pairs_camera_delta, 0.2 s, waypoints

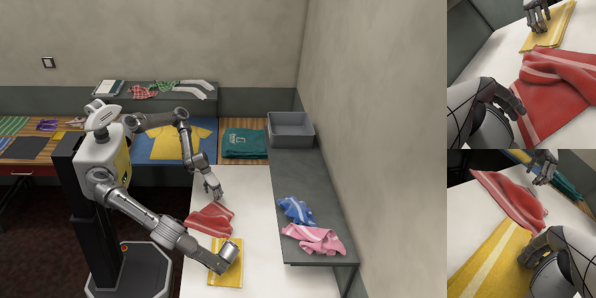R 14 543 1700, 0 80 61, 5 -60 80, 65, tips 12 10 134, 25 91 135, 6 92 136, -11 92 131. L -72 270 1995, -4 77 63, -72 -46 52, 61, tips 12 -13 134, 25 -90 136, 7 -90 135, -11 -90 131. Base. Camera 1485, 0 -80 -61

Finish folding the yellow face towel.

R: position x=-1 y=+3 z=+2 rotation rx=-0.1 ry=+0.0 rz=+0.0 grip=-1 thumb thumb_x=+0 thumb_y=+1 thumb_z=+0 index index_x=+0 index_y=-1 index_z=+0 middle middle_x=+0 middle_y=-1 middle_z=+0 ring ring_x=+0 ring_y=-1 ring_z=+0 | L: position x=+0 y=+0 z=+0 grip=+1 thumb thumb_x=+0 thumb_y=+0 thumb_z=+0 index index_x=+0 index_y=+0 index_z=+0 middle middle_x=+0 middle_y=+0 middle_z=+0 ring ring_x=+0 ring_y=+0 ring_z=+0 | base forward=+0 left=+0 turn_left=+0.0
